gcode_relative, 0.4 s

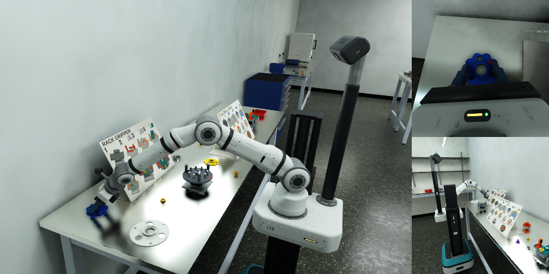R 398 -738 24, 14 -61 -78, -97 -23 1, 56. Base. Camera 1171 89 763, -85 -37 -36, -41 91 4

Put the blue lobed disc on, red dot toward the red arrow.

G91 G1 X0.4 Y-0.2 Z-0.1 A0.2 B-0.1 C0.0 S16.5
